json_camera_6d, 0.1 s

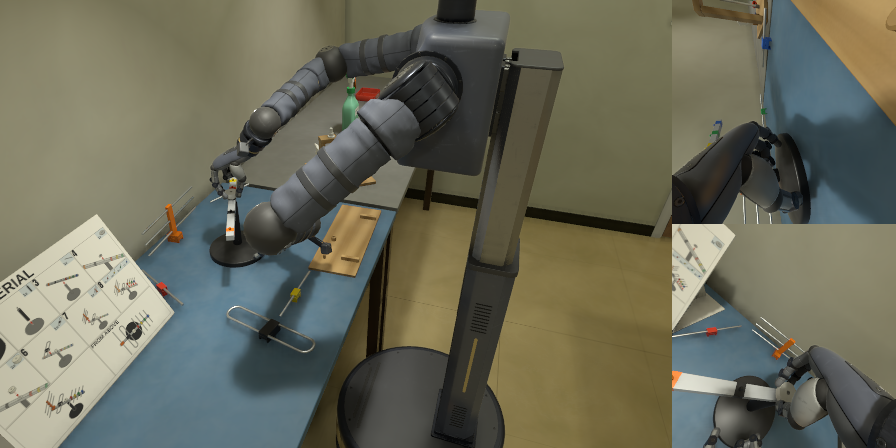R -272 -77 1219, -1 84 54, -98 -12 17, 19, tips 7 28 123, 22 56 123, 1 68 125, -10 43 56, -22 42 51. L -210 61 1309, -74 57 36, 4 57 -82, 48, tips 13 -5 124, 12 -94 124, 6 -44 73, -10 -40 64, -21 -39 58. Camera 792, 0 -84 -55
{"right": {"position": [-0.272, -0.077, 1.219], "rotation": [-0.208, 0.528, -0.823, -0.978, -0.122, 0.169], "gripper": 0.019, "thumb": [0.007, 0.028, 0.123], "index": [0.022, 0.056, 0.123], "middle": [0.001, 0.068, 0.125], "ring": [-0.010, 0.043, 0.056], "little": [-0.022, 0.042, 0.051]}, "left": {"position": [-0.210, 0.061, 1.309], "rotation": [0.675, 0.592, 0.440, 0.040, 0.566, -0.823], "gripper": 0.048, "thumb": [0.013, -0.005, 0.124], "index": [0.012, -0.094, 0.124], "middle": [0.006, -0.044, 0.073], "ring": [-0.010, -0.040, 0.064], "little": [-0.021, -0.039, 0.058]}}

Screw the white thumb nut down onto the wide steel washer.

{"right": {"position": [-0.270, -0.072, 1.221], "rotation": [-0.274, 0.522, -0.808, -0.962, -0.150, 0.229], "gripper": 0.000, "thumb": [0.026, 0.069, 0.103], "index": [0.020, 0.044, 0.118], "middle": [0.005, 0.042, 0.113], "ring": [-0.010, 0.043, 0.055], "little": [-0.021, 0.041, 0.051]}, "left": {"position": [-0.214, 0.070, 1.309], "rotation": [0.681, 0.591, 0.432, 0.056, 0.547, -0.836], "gripper": 0.045, "thumb": [0.015, -0.005, 0.124], "index": [0.015, -0.088, 0.125], "middle": [0.006, -0.044, 0.073], "ring": [-0.010, -0.040, 0.065], "little": [-0.021, -0.039, 0.058]}}
